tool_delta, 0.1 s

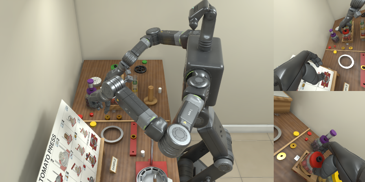R -139 1055 1330, 0 100 -1, -99 0 -10, 52, tips 15 14 124, 24 81 125, 6 81 125, -10 42 56, -22 41 51. L -151 858 928, 0 100 0, 72 0 -70, 26, tips 14 -26 124, 24 -67 125, 6 -67 125, -10 -40 66, -22 -39 60. Base. Camera 1191, 0 63 78, 100 0 0

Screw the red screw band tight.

R500501500499500513485t503534491i497482497m500483495r499502499l500500500 L499500500500500500501t500500500i500500500m500500500r500500500l500500500 B500500500
